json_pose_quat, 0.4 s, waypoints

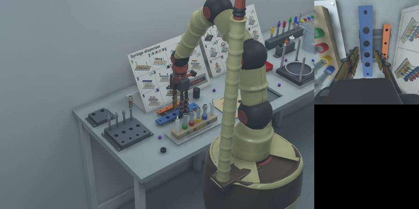R 545 -27 50, -1 0 -100, 100 5 -1, 49. Base. Camera -969 1108 1460, 67 -45 -59, -56 -83 -1
{"arm": {"position": [0.545, -0.027, 0.050], "rotation": [0.002, -0.689, -0.725, 0.002], "gripper": 0.049}, "base": [0.000, 0.000, 0.000]}

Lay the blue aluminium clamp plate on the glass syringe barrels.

{"arm": {"position": [0.546, -0.028, 0.026], "rotation": [0.002, -0.692, -0.722, 0.003]}}
